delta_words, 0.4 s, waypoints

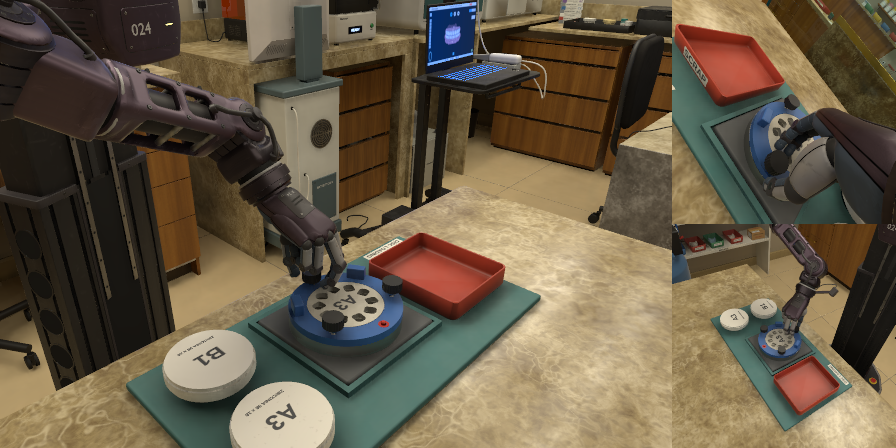R -32 363 578, -1 100 1, 90 1 -43, 33, tips 12 17 104, 20 62 106, 6 62 105, -8 34 55, -18 33 49. Base. Camera 427, 0 45 89, 100 0 0

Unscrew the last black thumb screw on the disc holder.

R right 1 down 1 away 2 cw 37 open 1t500500500i500500500m500500500r500500500l501500501 B500500500
